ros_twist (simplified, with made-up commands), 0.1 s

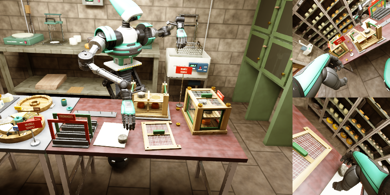R 598 -419 97, -1 0 -100, 86 -52 -1, 72, tips 15 3 124, 21 90 125, 4 90 125, -12 91 122, -28 92 108. L 323 306 384, 0 0 -100, -79 61 0, 32, tips 15 -24 124, 21 -70 125, 4 -70 125, -13 -71 122, -28 -73 109. Base. Camera 1325 -1009 766, -63 61 -47, 68 73 3

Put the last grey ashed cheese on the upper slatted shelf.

right_twist: {linear: {x: 0.022, y: -0.143, z: -0.067}, angular: {x: -0.02, y: 0.02, z: -0.08}}
right_gripper: {position: 0.072}
right_thumb: {thumb_x: 0.000, thumb_y: 0.000, thumb_z: 0.000}
right_index: {index_x: 0.000, index_y: 0.000, index_z: 0.000}
right_middle: {middle_x: 0.000, middle_y: 0.000, middle_z: 0.000}
right_ring: {ring_x: 0.000, ring_y: 0.000, ring_z: 0.000}
right_little: {little_x: 0.000, little_y: 0.000, little_z: 0.000}
left_twist: {linear: {x: 0.000, y: 0.000, z: 0.000}, angular: {x: 0.00, y: 0.00, z: 0.00}}
left_gripper: {position: 0.032}
left_thumb: {thumb_x: 0.000, thumb_y: 0.000, thumb_z: 0.000}
left_index: {index_x: 0.000, index_y: 0.000, index_z: 0.000}
left_middle: {middle_x: 0.000, middle_y: 0.000, middle_z: 0.000}
left_ring: {ring_x: 0.000, ring_y: 0.000, ring_z: 0.000}
left_little: {little_x: 0.000, little_y: 0.000, little_z: 0.000}
cmd_vel: {linear: {x: 0.000, y: 0.000}, angular: {z: 0.00}}
